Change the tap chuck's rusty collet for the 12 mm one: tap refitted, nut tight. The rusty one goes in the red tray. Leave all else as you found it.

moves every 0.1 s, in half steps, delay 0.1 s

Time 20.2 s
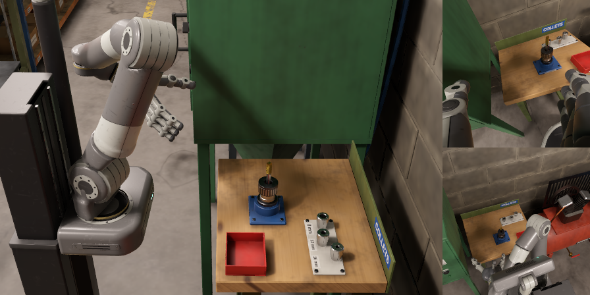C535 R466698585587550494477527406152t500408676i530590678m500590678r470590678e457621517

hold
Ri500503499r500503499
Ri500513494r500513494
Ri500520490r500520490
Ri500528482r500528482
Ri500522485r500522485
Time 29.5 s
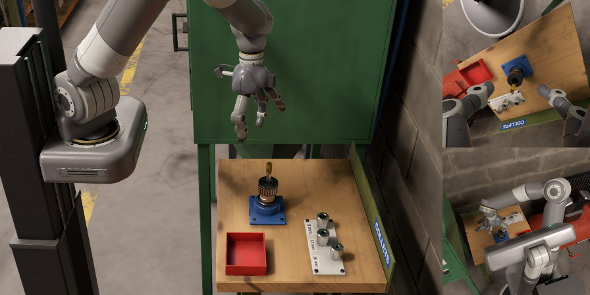C535 R515698556502599488555509583074t500450676i530625657m500547678r470625657e468574496

R524518475510544497500e497504488
R521516476508540498500
R519514477506536498500
R519512478506534498500
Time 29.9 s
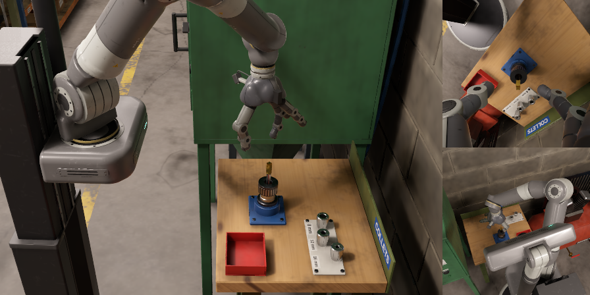C535 R520702550500600494581503559074t500450676i530625657m500547678r470625657e468575493

R516510481506530498500
R512510482504524499500
R511508485504518499500
R510506489504514499500
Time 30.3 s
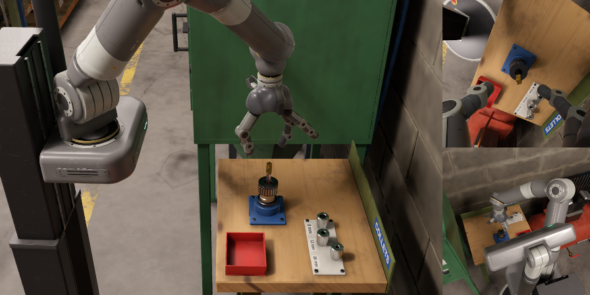C535 R523705546500600498592501539074t500450676i530625657m500547678r470625657e468576491

R506504492502510499500
R503500495500506500500
R500500500
hold
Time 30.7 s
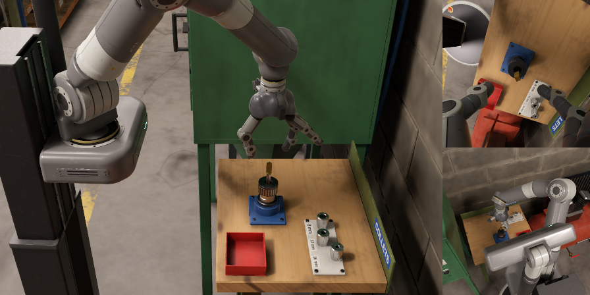C535 R525706544500600500595500531074t500450676i530625657m500547678r470625657e468577490

hold
hold
R500514500500528500500t500502500m500497500
R500530500500560500500t500508500i500496504m500489499r500496504e511494528
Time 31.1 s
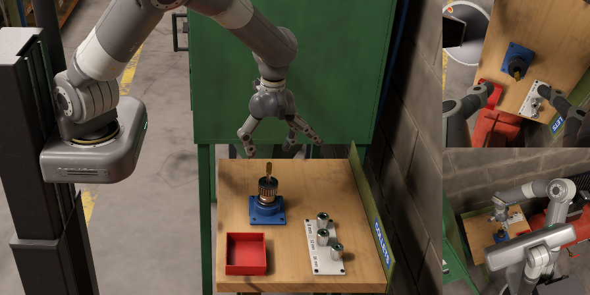C535 R525706544500600500596500528074t500450676i530625657m500547678r470625657e468577490

R502540501500578500500t500503500i500499501m500496500r500499500e513488548
R502542501500588500500i500500499m500500501
R502542499499590498500i500502498m500504500r500501499
R502544499499590498500m500503500r500505496
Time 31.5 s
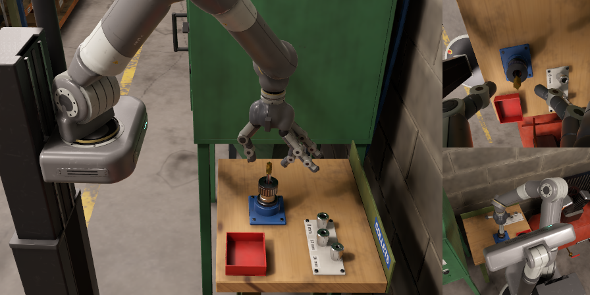C535 R525715545499600500595501467066t500454676i530623658m500543678r470620661e472576499

R500546500500592500500r500505496
R501544502500592500500e524510529
R500544500499592498500e525512531
R500546500499594498500e526512537
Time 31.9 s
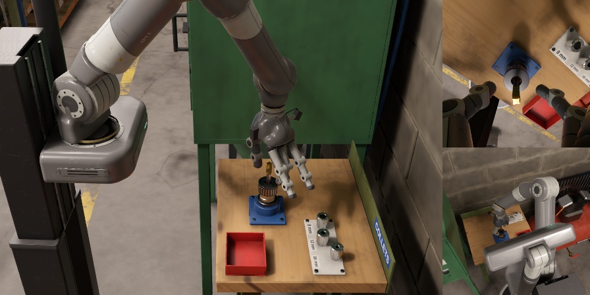C535 R526725545499600500550500414068t500453676i530625656m500544678r470624658e477578506

R501544502499590498500t500505500m500495500
R502534501499570498500t500512500m500488500
R500522500500546500500m500488500
R499510498500522500500t500507500m500494500
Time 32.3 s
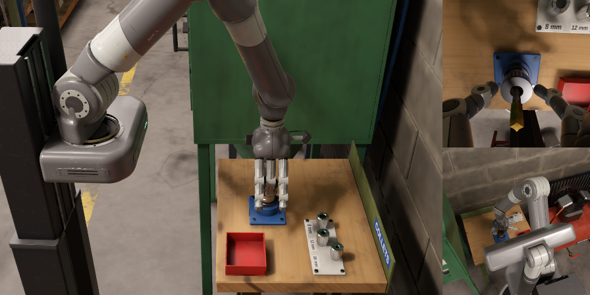C535 R526734545500600500493500400056t500459676i530625656m500538678r470623658e483581514

Rt500504499i500497503m500492498r500500499
Rt500512497i500493506m500480494r500497503
Rt500521494i500493506m500468489r500493505
R500500500500488500500t500521494i500493506m500468489r500492506
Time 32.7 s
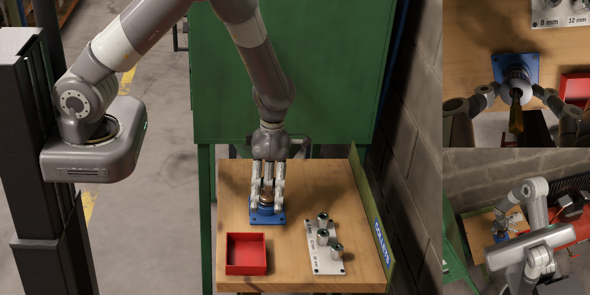C535 R526735545500600500487500401048t500463676i530621660m500534677r470620661e483581515

R500498500500448500500t500524493i500492506m500465488r500492506
R500498500500408500500i500492506r500492505e503510464
R500498500500392500500i500492506r500492505
R500498500500392500500i500492505r500492505
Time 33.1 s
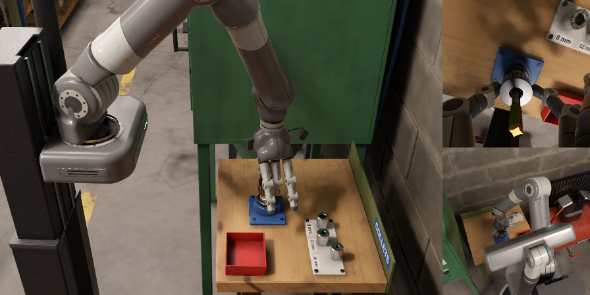C535 R526735545500600500535500406046t500464675i530613667m500534677r470610668e484582511

R500498500500392500500i500493504r500492505e504514460
R500498500502392499500i500497502r500492505
R502498499502394499500i500495503e505518455
R502498499500396500500e505520457
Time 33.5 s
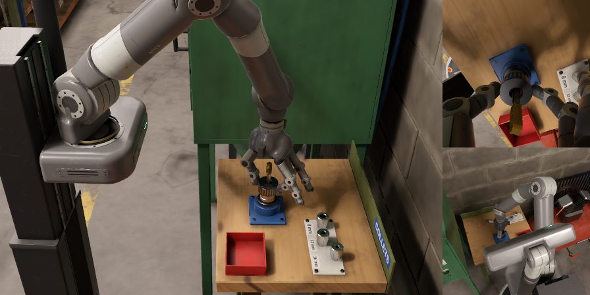C535 R526735545500600500593500463046t500464675i530606671m500533678r470601674e485586503

R502498499500398500500i500497502
R502498499500398500500i500498501
R502498499500400500500e503516472
R502498499500400500500i500500499
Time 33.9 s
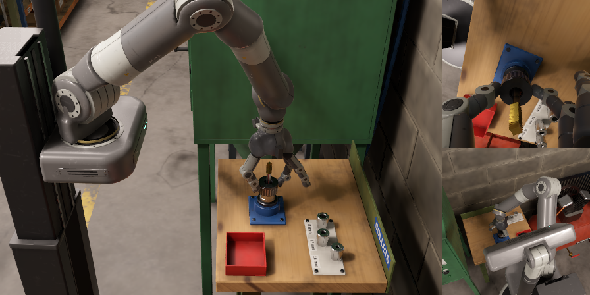C535 R526735545500600500592500540046t500464675i530602674m500533678r470599675e486589496

R502498499500402500500i500499500
R502498499500402500500i500498501e503514479
R502498499500402500500i500495502
R502498499500404500500
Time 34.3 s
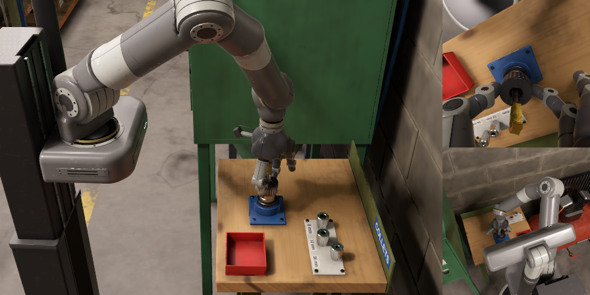C535 R525735545500600500539500592046t500464675i530600674m500533678r470599675e486593490

R502498499499402498500e500512485
R502498501499402498500i500497501
R502498499500402500500
R502498501498402501500e503512487
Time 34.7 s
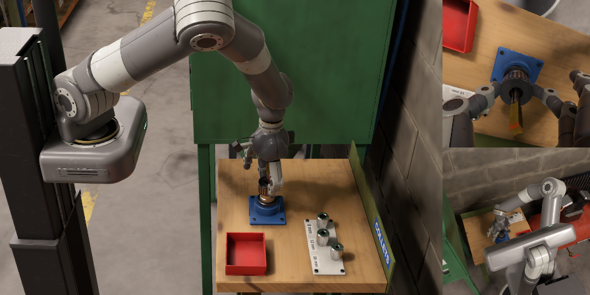C535 R525735545500600500465500594046t500464675i530595676m500534678r470599675e487595487

R502498501498402501500
R502498501500402500500
R502498501500404500500
R502498501499406498500e501508489
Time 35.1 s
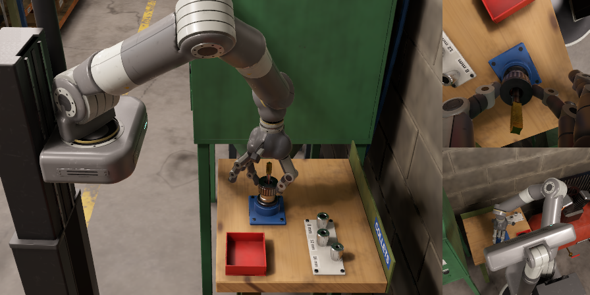C535 R526734545500600500411500545046t500464675i530594676m500534678r470599675e487598484

R502498501499406498500
R500498500500406500500
R501498502500418500500t500515496m500476493
R501498502500454500500t500504499m500494499
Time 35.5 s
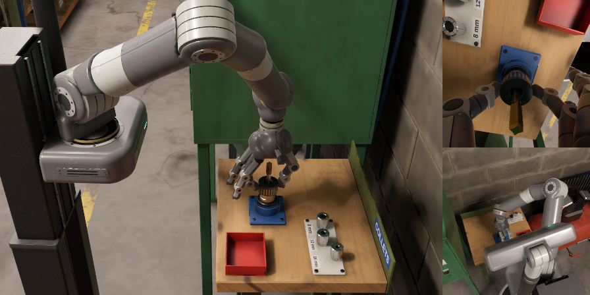C535 R526734545500600500403500475046t500464675i530594676m500534678r470599675e487599482

R500500500500498500500t500499500m500501500
R498500501500550500500t500497500m500502500e494460549
R498500501500588500500t500496500m500503500e490428596
R499498502499602498500t500495500i500504498m500505500r500503498e486430605
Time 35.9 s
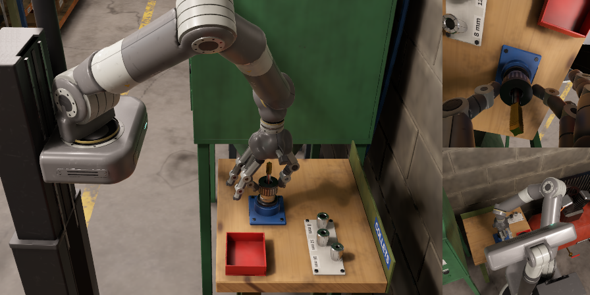C535 R526735544500600500401500488052t500462676i530594676m500537678r470599675e487596486

R501498502499604498500t500494500i500515492m500505500r500514491e489456575
R501498498500604500500t500496500i500517491r500515490
R501500498501606502500i500516490m500502500r500516489
R500500500500608500500i500515490r500514490
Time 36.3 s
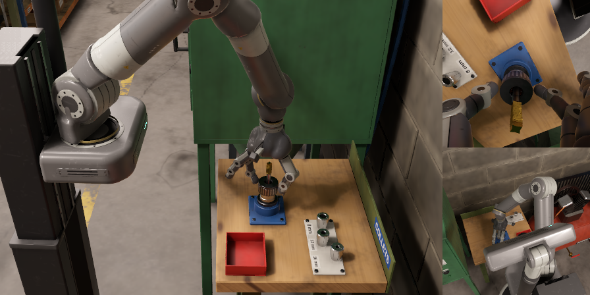C535 R526734545500600500423500564061t500457676i530608669m500541678r470611667e485585503

R499500502500606500500i500513491r500510492
R498500501500608500500i500510493r500507494
R501500498500610500500i500505496
R500500500500612500500r500503497
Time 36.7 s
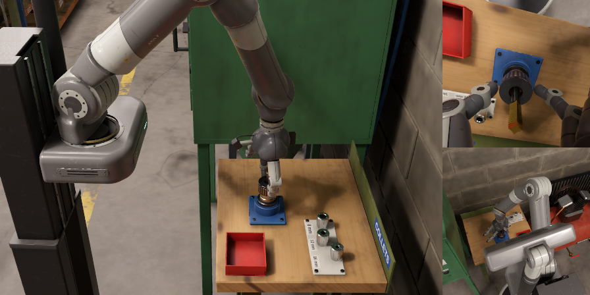C535 R526734545500600500496500600062t500456676i530623659m500542678r470620661e484582511

R500498500500612500500r500503497
R500498500500610500500
R500500500500612500500i500501499r500503497
R500500500500612500500r500503497
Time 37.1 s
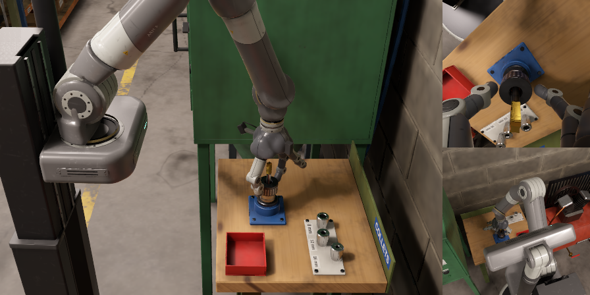C535 R526734545500600500574500568062t500456676i530624658m500542678r470619662e482580520

R498500501500612500500r500503497
R498500501500612500500i500502498r500503497
R500500500500612500500
R500500500500610500500
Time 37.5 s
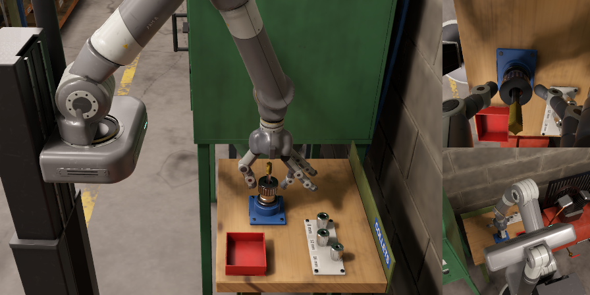C535 R526734545500600500599500487062t500456676i530623659m500542678r470616664e481579529

R499500498500612500500
R499500498500612500500
R498500501500610500500t500501500i500502498m500499500r500509492
R498500501500610500500t500505500m500495500
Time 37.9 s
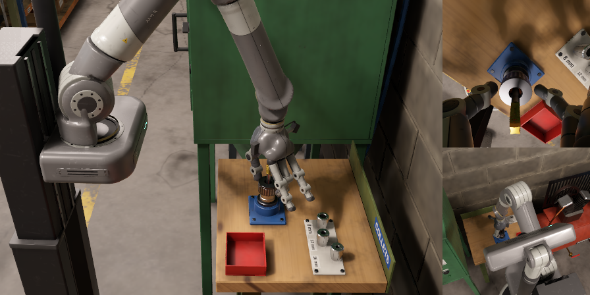C535 R526734544500600500554500416062t500456676i530623659m500542678r470616665e479578538

R498500501500612500500
R500500500500582500500t500505500m500495500
R500500500500534500500t500505500m500495500
Rt500502500m500495499r500504496
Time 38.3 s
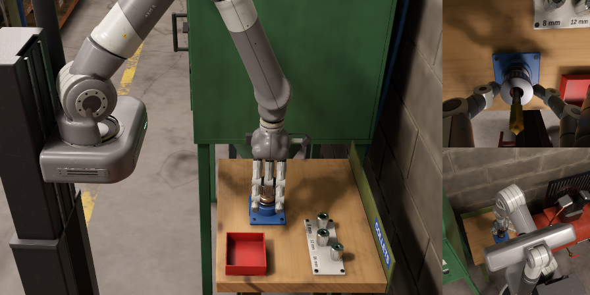C535 R526734545500600501488501401053t500461676i530622659m500537678r470620661e477579546

Rt500509498i500499500m500485496r500502499
Rt500514496i500495504m500477493r500497502
R500500500499468498500i500492506m500479494r500494505
R500500500499422498500t500514497i500493505m500478494r500492506
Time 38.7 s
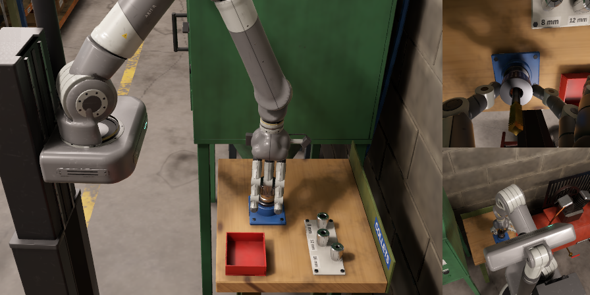C535 R526734545500600500491500400047t500464675i530616664m500534677r470619662e477579546

R500498500500394500500t500513498i500496503m500479495r500492506
R502498499500388500500t500512498i500499501m500480495r500493505
R502498499500388500500m500481495r500497502
R501498502500386500500t500511498i500501499m500483496
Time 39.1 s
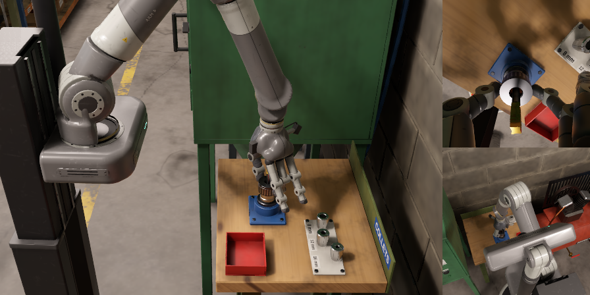C535 R526734545500600500564500423047t500463676i530608670m500534678r470607671e479578539

R501500502500388500500t500510498m500484496
R502500499500388500500t500509498m500485497
R502498499500388500500i500497502m500486497
R501500502500388500500t500508498i500495503m500487497e506504453
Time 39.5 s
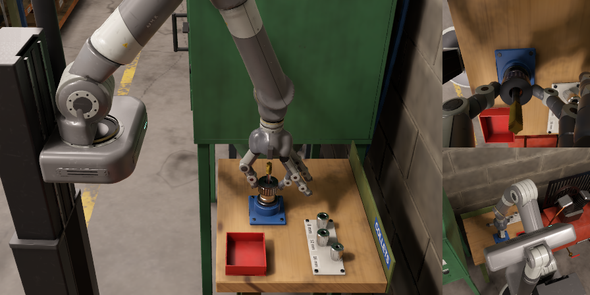C535 R526734545500600500600500500048t500463676i530608670m500534678r470605672e480579531

R500500500500388500500m500488497
R500500500502388499500i500498501
R500500500500388500500t500508498i500498501m500489497
R500498500500388500500i500498501
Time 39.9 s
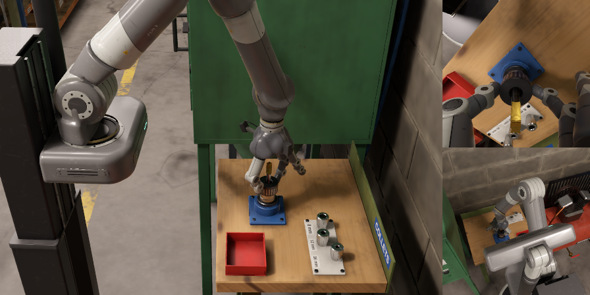C535 R526734545500600500565500576048t500463676i530604673m500534678r470605672e482580521

R500500500500388500500
R500500500500388500500
R500498500500388500500t500509498i500498501m500488497
R500500500500392500500m500487497
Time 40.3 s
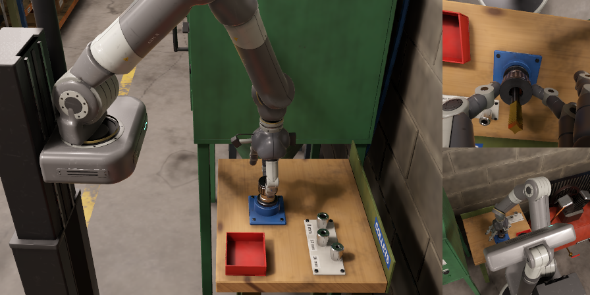C535 R526734545500600500483500599048t500463675i530602673m500534678r470605672e483582512

R500500500500394500500i500498501m500486497
R500498500500392500500i500498501
R500498500500394500500
R500500500500396500500e507520455
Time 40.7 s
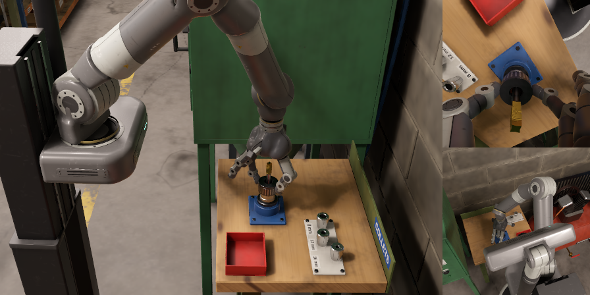C535 R526734545500600500416500554048t500463675i530600674m500534678r470605672e484585504

R500500500500396500500e508528444
R500500500500396500500i500499500m500488497e510548421
R500500500500404500500t500506499m500491498r500502499e509562409
R502498499500444500500t500502500m500497500r500501500e505544441
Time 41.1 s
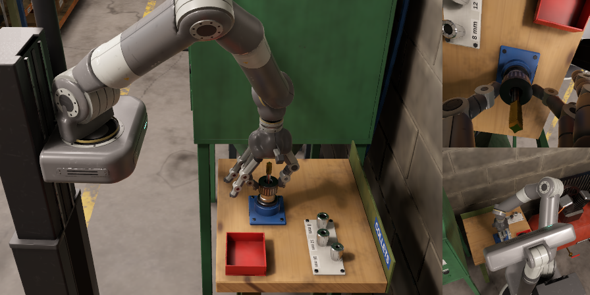C535 R526734545500600500402500478048t500463675i530599675m500534678r470605672e486592491

R502500499500492500500t500499500i500501500m500501500e500506492
R499500502500548500500t500497500m500502500e495460551
R499500502500590500500t500496500m500503500e490432598
R498500501500606500500t500495500i500502499m500504500r500501499e487434609
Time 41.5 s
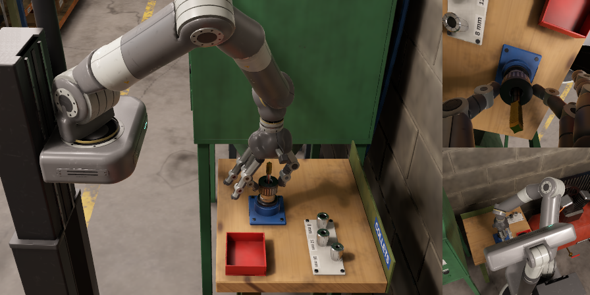C535 R526734545500600500401500487052t500461676i530600675m500537678r470605672e486594489

R500498500500608500500t500495500i500513492m500505500r500508494
R502498499500608500500t500497500i500514491r500510493
R501500498500608500500i500514490m500502500r500518486
R500500500500608500500i500513490
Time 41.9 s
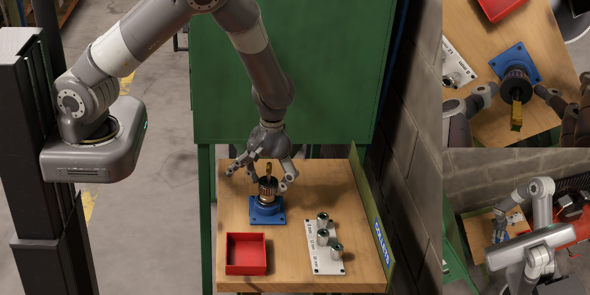C535 R526734545500600500424500565061t500457676i530611668m500541678r470608670e484584506

R499500502500610500500i500511491r500510492
R500500500500612500500i500509493
R499500498500612500500r500504497
R500498500500612500500r500505496
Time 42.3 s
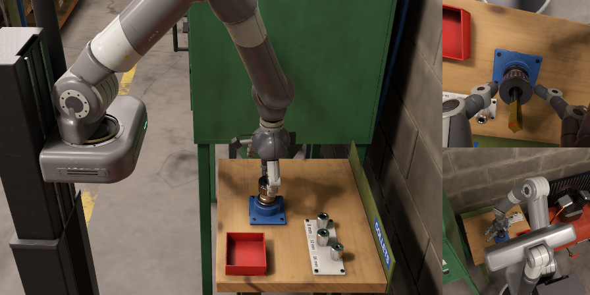C535 R526734545500600500500500600061t500457676i530624658m500541678r470617664e483581514

R498500501500612500500r500505496
R500500500500612500500r500505496
R500500500500612500500r500505496
R500500500500612500500
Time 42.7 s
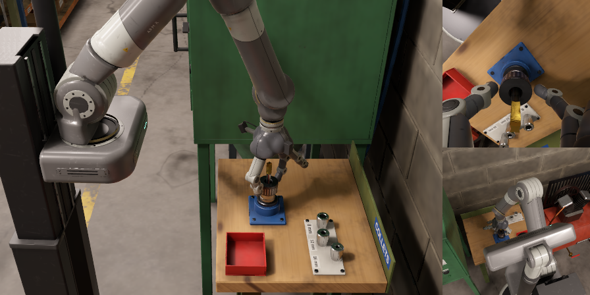C535 R526734545500600500576500565061t500457676i530625657m500541678r470621660e482579523

R500500500500612500500
R500500500500612500500
R499500498500610500500
R500500500500610500500
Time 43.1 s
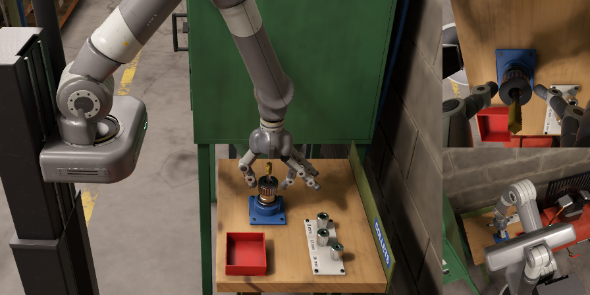C535 R526734545500600500599500483061t500457676i530625657m500541678r470625657e480578532

R498500501500612500500
R498500501500612500500
R498500501500610500500t500502500m500497500
R500500500500612500500t500505500m500495500
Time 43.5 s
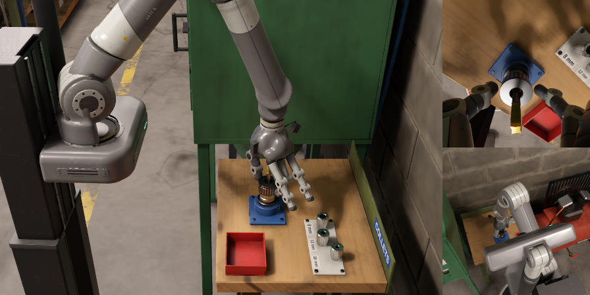C535 R526734545500600500551500414061t500457676i530625657m500541678r470625657e478578541

R500500500500608500500m500495500
R500500500500572500500t500505500m500495500
R500500500500526500500t500501500m500499499
R499500498t500504499i500499501m500492498r500498502
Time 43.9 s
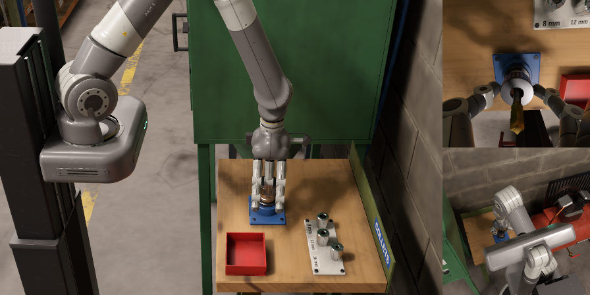C535 R526734545500600500488500401052t500461676i530625657m500537678r470625657e477579549

Rt500510498i500496504m500482496r500494505
R498500501500496500500t500516496i500492507m500473492r500493506
R498498501500460500500t500517496i500491507m500474492r500493506
R500498500500414500500i500492506m500475493r500492506
